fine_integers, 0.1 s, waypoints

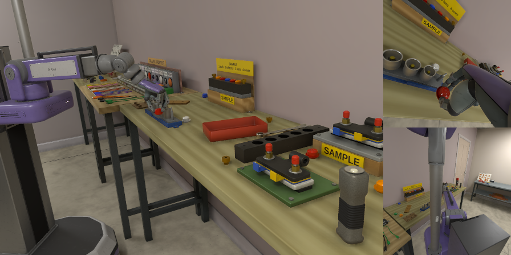R 670 -99 83, 0 -1 -100, 98 21 0, 22, tips 15 30 121, 23 68 123, 6 67 123, -8 28 65, -17 31 57. Base. Camera 1025 -1361 387, -17 94 -29, 99 15 -8
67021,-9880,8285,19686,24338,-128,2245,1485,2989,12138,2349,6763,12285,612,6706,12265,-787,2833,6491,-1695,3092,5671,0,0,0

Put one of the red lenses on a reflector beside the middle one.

65421,-7085,8529,18511,25383,-27,801,1743,5012,11340,2258,5723,12014,556,5577,11850,-804,2818,6438,-1656,3094,5730,9,-71,1
